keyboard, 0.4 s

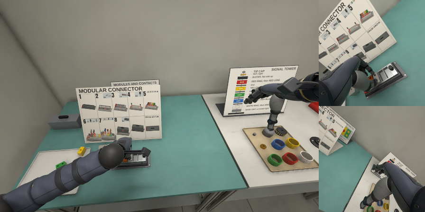R 326 317 310, 0 100 0, -10 0 99, 96, tips 15 -12 123, 21 106 124, 4 106 125, -13 107 122, -28 104 102. L -136 581 301, 0 100 0, 8 0 -100, 5, tips 16 -32 124, 16 -61 126, 6 -43 75, -10 -40 66, -21 -39 59. Base. Head -6 43. Camera 654, 0 68 73, 100 0 0

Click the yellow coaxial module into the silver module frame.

L> a13 r8 w2 e1 z6 thumb 0 5 0 index -1 -5 0
